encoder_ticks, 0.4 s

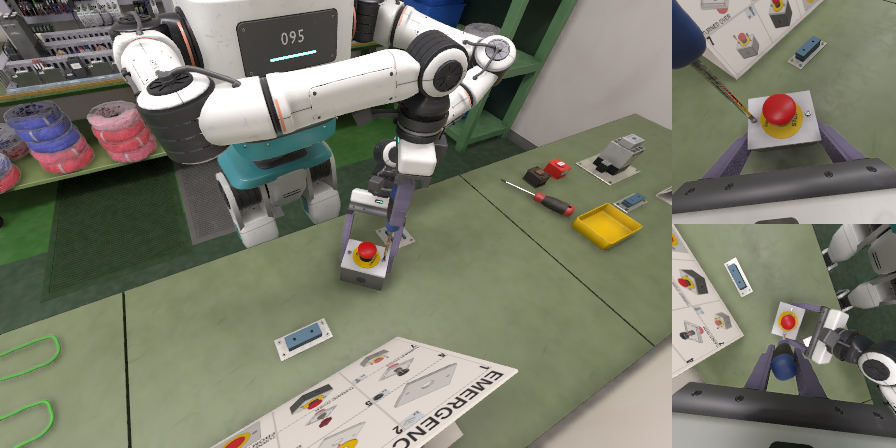R joints 94 4 -82 76 -88 98 -157, 467 37 234, 1 1 -100, -77 64 0, 35. L joints 82 34 -119 118 -150 42 66, 429 20 31, 39 -44 -81, -74 -67 0, 101. Torso joints 378. Base. Camera 723 -274 638, -54 37 -76, 53 84 3
3116,2091,1113,2917,1041,3166,258,35,2983,2436,693,3388,343,2528,2796,101,378,0,0,2048

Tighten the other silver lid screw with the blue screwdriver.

3110,2092,1104,2918,1037,3157,644,0,2982,2437,693,3388,341,2528,2797,91,378,0,0,2048
